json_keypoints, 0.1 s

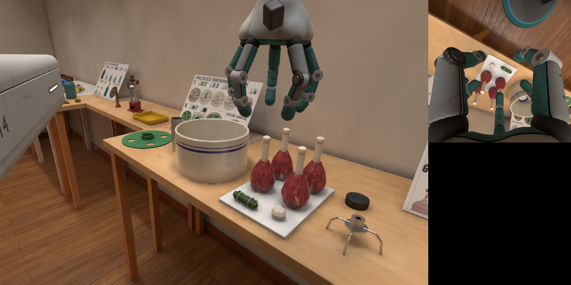R 472 79 1185, 0 0 -100, 0 100 0, 85, tips 0 -51 147, 48 -16 147, 30 41 147, -30 41 147, -48 -16 147. Base. Camera 247 -260 1269, 34 87 -36, 93 -36 2
{"arm": {"points": [472.0, 79.5, 1304.6, 471.8, 27.0, 1184.6, 471.8, 132.0, 1184.6], "thumb": [0.0, -50.6, 146.8], "index": [48.0, -15.6, 146.7], "middle": [29.6, 40.8, 146.6], "ring": [-29.7, 40.8, 146.6], "little": [-48.0, -15.6, 146.7]}, "base": [0.0, 0.0, 0.000]}

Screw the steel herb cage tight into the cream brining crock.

{"arm": {"points": [472.3, 80.1, 1304.4, 472.2, 27.5, 1184.5, 472.2, 132.5, 1184.4], "thumb": [0.0, -50.5, 146.9], "index": [48.3, -15.8, 146.8], "middle": [29.8, 40.5, 146.8], "ring": [-29.8, 40.5, 146.8], "little": [-48.3, -15.8, 146.8]}, "base": [21.6, 51.9, 0.001]}
